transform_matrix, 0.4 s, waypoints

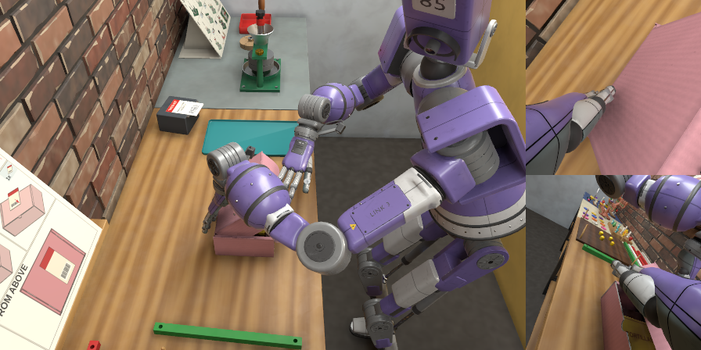R 348 -32 892, 7 16 -98, 39 90 18, 29, tips 55 104 74, 26 143 97, 5 153 102, -18 146 96. L 489 95 887, -51 20 -84, -78 30 55, 29, tips 55 -104 74, 27 -144 97, 4 -153 102, -18 -145 97. Base. Camera 395 828 1752, 4 -73 -69, -100 -4 -1
right matrix: -0.919 0.387 0.070 0.348 0.393 0.905 0.164 -0.032 0.001 0.178 -0.984 0.892; gripper: 0.029; thumb: 0.055 0.104 0.074; index: 0.026 0.143 0.097; middle: 0.005 0.153 0.102; ring: -0.018 0.146 0.096
left matrix: -0.360 -0.780 -0.511 0.489 -0.933 0.302 0.196 0.095 0.002 0.547 -0.837 0.887; gripper: 0.029; thumb: 0.055 -0.104 0.074; index: 0.027 -0.144 0.097; middle: 0.004 -0.153 0.102; ring: -0.018 -0.145 0.097
base: 0.000 0.000 0.000

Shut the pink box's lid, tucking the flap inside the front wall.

right matrix: -0.919 0.389 0.065 0.359 0.394 0.905 0.161 -0.033 0.004 0.174 -0.985 0.882; index: 0.027 0.142 0.097; middle: 0.004 0.153 0.103; ring: -0.018 0.142 0.101
left matrix: -0.358 -0.858 -0.368 0.478 -0.932 0.307 0.193 0.093 -0.053 0.412 -0.910 0.868; gripper: 0.030; index: 0.027 -0.145 0.095; ring: -0.018 -0.144 0.097
